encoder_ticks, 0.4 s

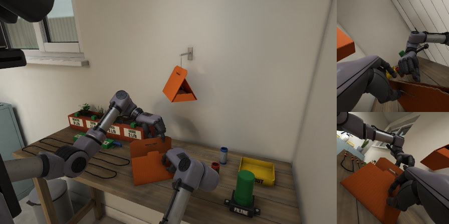R joints 28 -8 102 54 -78 -45, 605 -20 61, 32 58 -75, 36 66 66, 3, tips 15 33 124, 21 59 126, 5 44 74, -11 40 66, -27 38 59. L joints 61 -2 63 66 -100 -56, 656 45 134, 1 -48 -88, -7 88 -48, 19, tips 15 -22 125, 22 -69 126, 5 -44 74, -11 -40 66, -27 -38 59. Torso joints 492. Base. Camera 34 -374 549, 80 48 -36, 51 -86 -2
2367,1957,3204,2667,1162,1538,3,15,33,124,21,59,126,5,44,74,-11,40,66,-27,38,59,2745,2027,2762,2801,909,1416,19,15,-22,125,22,-69,126,5,-44,74,-11,-40,66,-27,-38,59,492,0,0,2048

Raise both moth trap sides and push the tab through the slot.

2366,1956,3204,2666,1162,1538,4,15,33,125,22,60,126,5,44,75,-11,40,66,-27,38,59,2747,2000,2756,2785,888,1426,15,15,-26,124,22,-69,126,5,-44,74,-12,-40,65,-27,-38,59,492,0,0,2048
